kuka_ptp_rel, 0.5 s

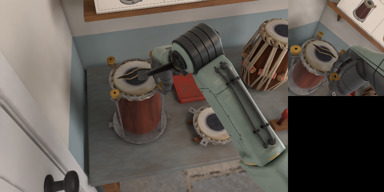R joints -43 5 122 -18 -93 24, 464 299 293, 0 0 -100, 97 23 0, 23, tips 19 34 149, 31 76 150, 8 77 150, -13 48 80. Torso joints 760. Base. Camera 32 329 795, 61 4 -79, 2 -100 -3

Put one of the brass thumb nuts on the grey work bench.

GRIP(4.1)
SET_thumb({thumb_x 0.7, thumb_y 10.5, thumb_z -2.7})
SET_index({index_x -0.7, index_y -6.2, index_z -1.4})
SET_middle({middle_x 0.0, middle_y -5.6, middle_z -1.5})
SET_ring({ring_x 0.3, ring_y 0.0, ring_z -2.3})
